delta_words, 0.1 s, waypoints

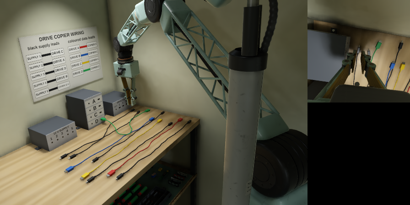R -161 545 1412, 4 100 6, 84 0 -54, 17. Base. Camera 613, -2 37 93, 100 5 0

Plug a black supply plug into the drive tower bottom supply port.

R up 1 tipaway 0 close 2 B500500500
